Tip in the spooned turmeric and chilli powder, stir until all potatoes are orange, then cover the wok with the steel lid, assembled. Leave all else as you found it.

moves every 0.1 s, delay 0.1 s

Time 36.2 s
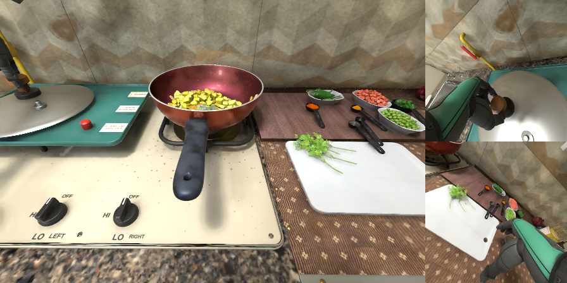C540 R613550291500600500501500600096t515488623i521606624m504606625r487607622l472604602e619570219 L377542359500600500563500423021t515478624i515428625m506456570r490460562l479460556e395543271 E500524

Lm500500497r500499497l500500498
hold
Lm500500497l500499499
hold
Lm500499499r500499499l500499499
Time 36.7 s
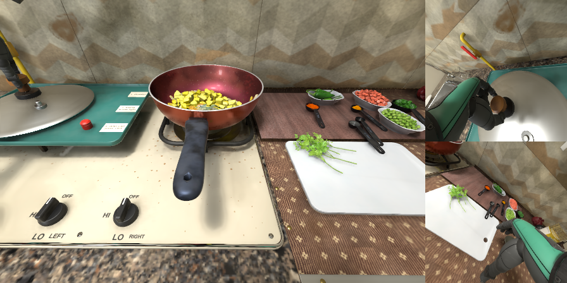C540 R613550291500600500501500600096t515488623i521606624m504606625r487607622l472604602e619570219 L377542359500600500563500423021t515478624i515428625m507456565r490459558l478460553e395543271 E500524

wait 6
L501498499
hold
hold
hold
Lt500495499i500505499m500500501r500500501l500500501
Lt500503500i500497500m500500502r500500502l500500502
Lt500505500i500495500m500500503r500501503
Lt501504500m500500503l501501502
Li499498500r500500502
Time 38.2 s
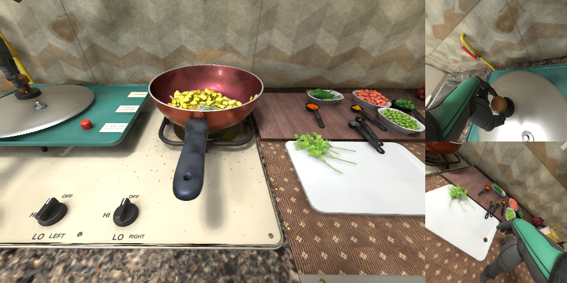C540 R613550291500600500501500600096t515488623i521606624m504606625r487607622l472604602e619570219 L377542359500600500563500423027t515481624i515424625m506456567r490459560l478459554e395543271 E500524

Lt502501500i498500500m500500502l500500502
Lt502499500i499501500r500500502
Lt501496500i500504500m500500502l500500501
Lt500492499i501508499
Lt500489499i501511499
Lt498491499i502510499r500500501l500500501
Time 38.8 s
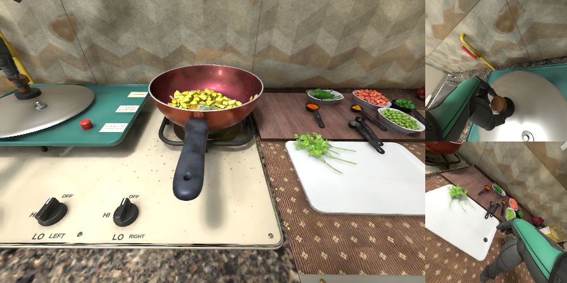C540 R613550291500600500501500600096t515488623i521606624m504606625r487607622l472604602e619570219 L377542359500600500563500423022t517478624i514427625m507456571r490459563l478460557e395543271 E500524

Lt497492499
Lt496491498i504509498m500500501
Lt494491498i505510498
Lt493490499i507511498
Lt492488499i507512498
Lt493487499i506513498
